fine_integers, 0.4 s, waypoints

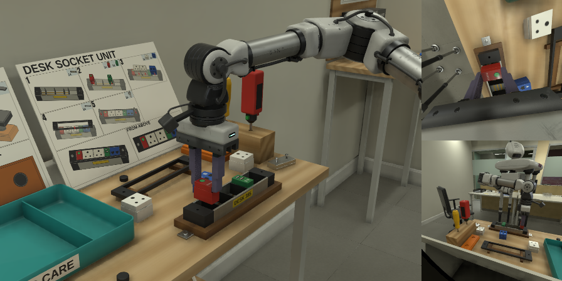R 593 330 889, 0 0 -100, 94 35 0, 40. Base. Camera -115 748 1281, 80 -48 -35, -51 -86 1
59299,33013,88938,17964,25770,75,3977,0,0,0

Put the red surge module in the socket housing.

59313,32910,86798,17802,25777,116,3074,1,-2,0
